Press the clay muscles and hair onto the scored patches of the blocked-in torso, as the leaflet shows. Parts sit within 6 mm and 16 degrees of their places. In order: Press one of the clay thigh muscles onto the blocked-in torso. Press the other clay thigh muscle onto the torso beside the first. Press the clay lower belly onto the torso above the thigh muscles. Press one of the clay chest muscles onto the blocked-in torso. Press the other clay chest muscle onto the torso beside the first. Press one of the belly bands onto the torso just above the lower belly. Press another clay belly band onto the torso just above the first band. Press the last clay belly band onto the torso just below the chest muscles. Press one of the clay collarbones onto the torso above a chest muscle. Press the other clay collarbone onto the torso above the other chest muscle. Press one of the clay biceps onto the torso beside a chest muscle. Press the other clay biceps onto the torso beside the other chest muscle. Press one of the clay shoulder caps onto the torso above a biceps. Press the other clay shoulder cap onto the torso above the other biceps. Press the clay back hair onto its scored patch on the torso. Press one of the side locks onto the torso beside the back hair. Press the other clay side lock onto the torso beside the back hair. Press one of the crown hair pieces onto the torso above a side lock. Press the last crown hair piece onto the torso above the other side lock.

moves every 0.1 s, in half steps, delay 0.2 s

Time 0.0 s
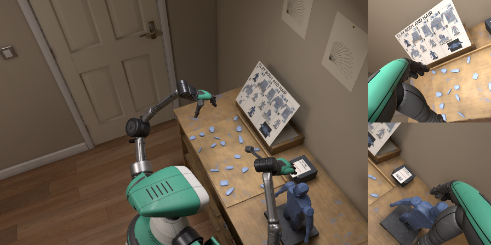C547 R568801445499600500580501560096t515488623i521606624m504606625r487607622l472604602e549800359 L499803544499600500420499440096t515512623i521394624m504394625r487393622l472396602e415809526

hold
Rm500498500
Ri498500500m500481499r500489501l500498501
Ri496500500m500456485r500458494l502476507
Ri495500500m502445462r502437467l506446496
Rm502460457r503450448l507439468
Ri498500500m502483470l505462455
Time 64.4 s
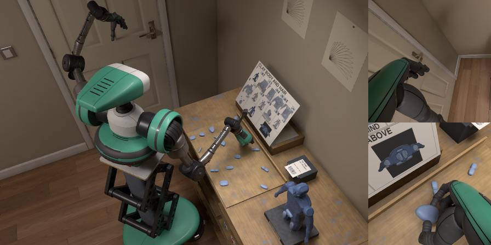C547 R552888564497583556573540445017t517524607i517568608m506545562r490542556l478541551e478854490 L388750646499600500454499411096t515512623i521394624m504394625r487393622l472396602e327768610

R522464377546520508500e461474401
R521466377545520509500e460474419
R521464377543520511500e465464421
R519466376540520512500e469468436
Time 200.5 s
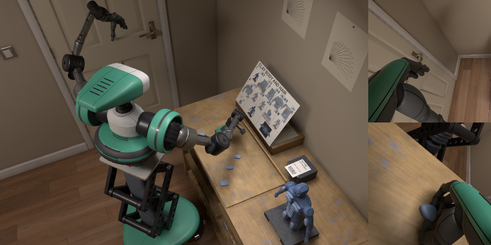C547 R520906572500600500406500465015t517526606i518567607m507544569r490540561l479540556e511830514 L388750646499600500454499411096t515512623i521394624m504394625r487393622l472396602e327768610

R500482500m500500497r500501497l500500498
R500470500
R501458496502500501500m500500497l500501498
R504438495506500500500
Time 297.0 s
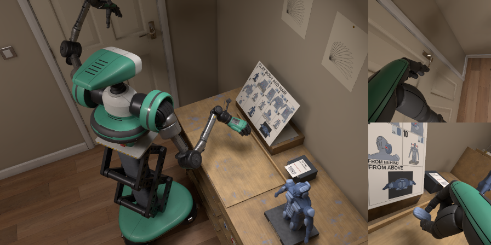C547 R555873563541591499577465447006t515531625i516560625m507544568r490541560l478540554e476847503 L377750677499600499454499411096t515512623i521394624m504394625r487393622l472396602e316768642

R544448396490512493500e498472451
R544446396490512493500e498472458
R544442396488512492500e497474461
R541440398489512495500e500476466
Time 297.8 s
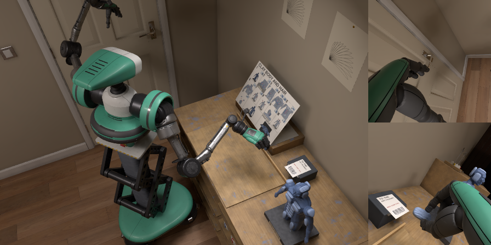C547 R573850519548585479564450442006t515531625i516560625m507544568r490541560l478540554e475835483 L377750677499600499454499411096t515512623i521394624m504394625r487393622l472396602e316768642

R534432400489516497500e511478485
R533432399490516499500e515476486
R530430400490518499500e516476488
R526430399490520499500e519474491
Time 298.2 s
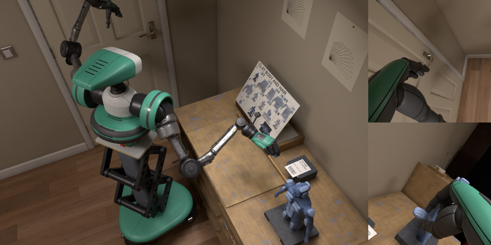C547 R581837498546583468557445440006t515531625i516560625m507544568r490541560l478540554e477831479 L377750677499600499454499411096t515512623i521394624m504394625r487393622l472396602e316768642

R524428399490520499500e525472493
R522428398491522502500e529470494
R522430400493526502500e536466498
R519432403497530503500e543462504
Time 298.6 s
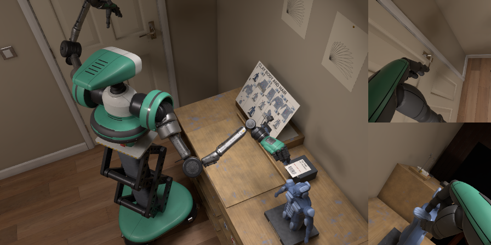C547 R587822476541580457549441436006t515531625i516560625m507544568r490541560l478540554e481825477 L377750677499600499454499411096t515512623i521394624m504394625r487393622l472396602e316768642

R516440411498532506500e548456508
R514454427500530506500
R510468445501526504500
R505482470501518502500
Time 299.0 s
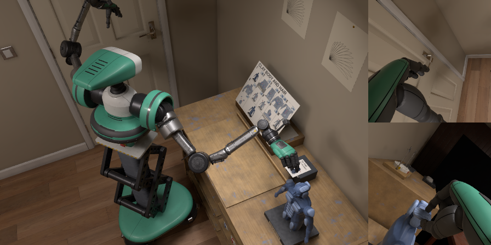C547 R590809457528581448537441428006t515531625i516560625m507544568r490541560l478540554e489818478 L377750677499600499454499411096t515512623i521394624m504394625r487393622l472396602e316768642

hold
hold
hold
R500508492
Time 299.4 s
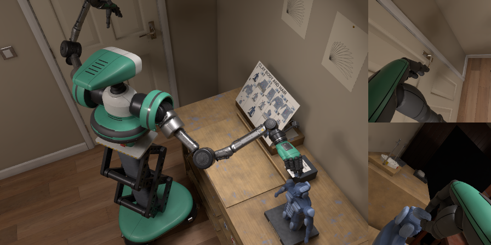C547 R591806451521582447530443424006t515531625i516560625m507544568r490541560l478540554e495812480 L377750677499600499454499411096t515512623i521394624m504394625r487393622l472396602e316768642

R501516484498502499500
R501522477501504498500
R500522479501504498500
R501520482
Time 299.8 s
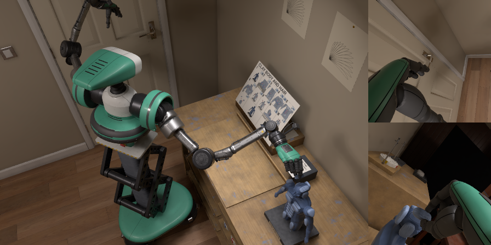C547 R591808449521581446530442424006t515531625i516560625m507544568r490541560l478540554e494813480 L377750677499600499454499411096t515512623i521394624m504394625r487393622l472396602e316768642

R505518485
R506518487
R505518489
R502514492
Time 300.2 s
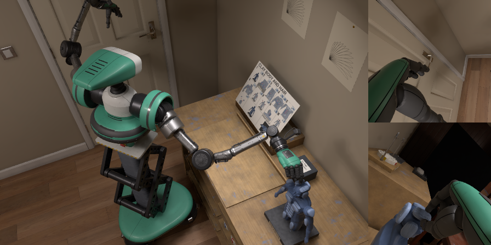C547 R591812445520582446528442423006t515531625i516560625m507544568r490541560l478540554e494814480 L377750677499600499454499411096t515512623i521394624m504394625r487393622l472396602e316768642

hold
hold
hold
R502506494
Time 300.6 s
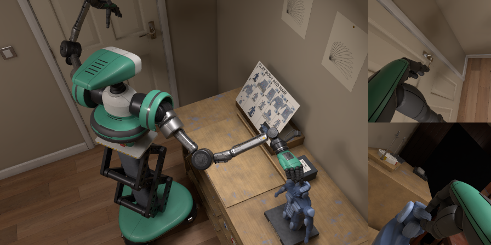C547 R592814444521581446528442424006t515531625i516560625m507544568r490541560l478540554e494815480 L376750678499600499454499411096t515512623i521394624m504394625r487393622l472396602e316768642

R500508494
R500508494
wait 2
R501504496t500504499i500497499
R501502498t500501500i500500501
Rt500499500i500501500
R499502498t500498500i500502500
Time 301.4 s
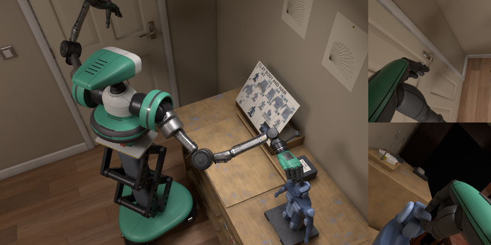C547 R592814444521581446528442424006t515531625i516560625m507544568r490541560l478540554e493815480 L376750678499600499454499411096t515512623i521394624m504394625r487393622l472396602e316768642

Rt500498500i500502499
Rt500497500i500503500
Rt500496500i499505500m500500502r500500502l500500502
Rt500499499i499502500l500499502
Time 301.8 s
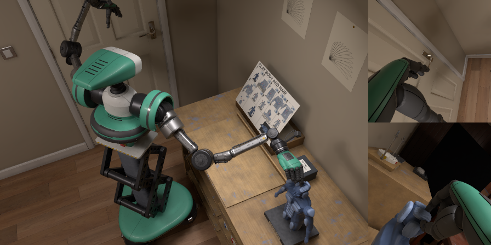C547 R592814444521582446528442423009t515529625i516562625m507544568r490541560l478540554e493815480 L377750678499600499454499411096t515512623i521394624m504394625r487393622l472396602e316768642

Rt500501500m500500502r500500502l501499502
Rm500500502r500500502l501499502
Rr500500502
Rm499500502r500500502l500500502
Rt500501500m499500502r500500502
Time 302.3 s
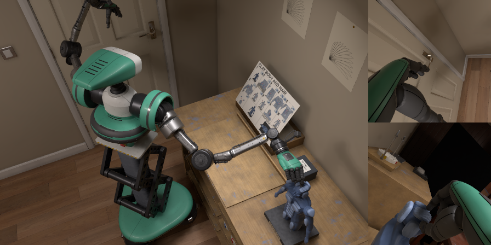C547 R592814444520582446528442424012t515527625i515566625m507544571r490541563l479539557e493815480 L377750677499600499454499411096t515512623i521394624m504394625r487393622l472396602e316768642

Rm500500502
Rm500500502
R499492504
R497486510
R493476515m500500501
R490470518t500498500i500502500e501492496
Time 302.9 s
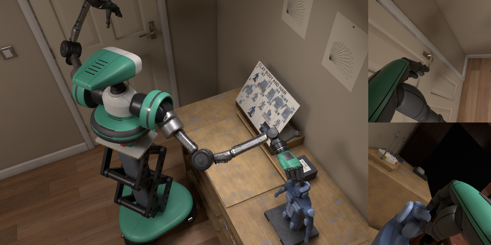C547 R592813444521582446528442424011t515528625i515566625m506543574r490541565l478539559e493815480 L377750677499600499454499411096t515512623i521394624m504394625r487393622l472396602e316768642

R482456520t500492500i500508500e500490494
R470444518t500490500i500510500e496494493
R448432507e487500488
R429428493e476506482
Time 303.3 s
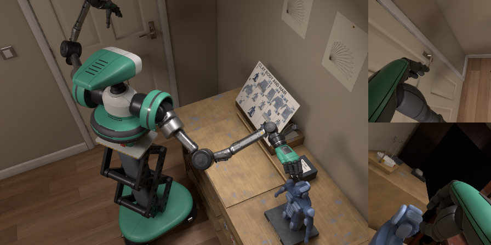C547 R589806448521581446528442424018t515524625i515570625m506543574r490541565l478539559e494814479 L377750677499600499454499411096t515512623i521394624m504394625r487393622l472396602e316768642

R422428481e474508482
R428434476e476504482
R441448480e485502489
R456460487e490500493
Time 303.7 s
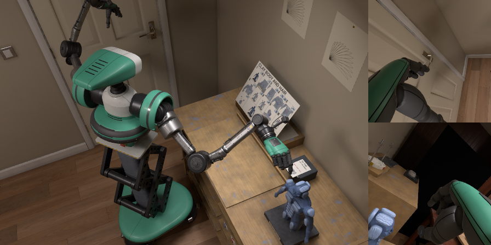C547 R575791447521582446528442424026t515518625i515576625m506543574r490541565l478539559e490814476 L377750677499600499454499411096t515512623i521394624m504394625r487393622l472396602e316768642

R476480495
hold
R500500500
hold
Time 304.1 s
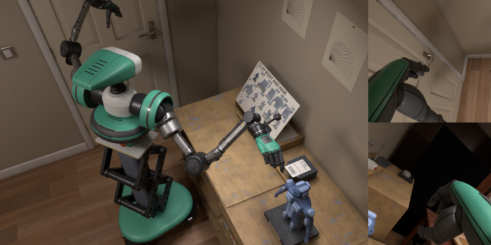C547 R567785444521582446528442424026t515518625i515576625m506543574r490541565l478539559e487815474 L377750677499600499454499411096t515512623i521394624m504394625r487393622l472396602e316768642

hold
hold
R500498500
hold
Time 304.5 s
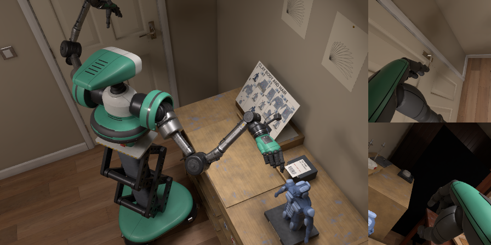C547 R567785444521582446528442424026t515518625i515576625m506543574r490541565l478539559e487815474 L377750677499600499454499411096t515512623i521394624m504394625r487393622l472396602e316768642

hold
hold
hold
hold
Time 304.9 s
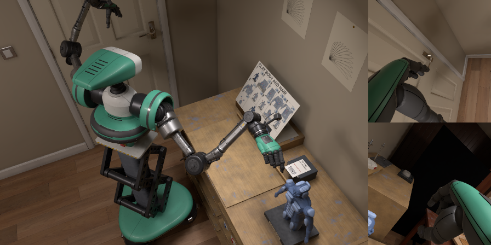C547 R567784444521582446528442424026t515518625i515576625m506543574r490541565l478539559e487815474 L377750677499600499454499411096t515512623i521394624m504394625r487393622l472396602e316768642

done
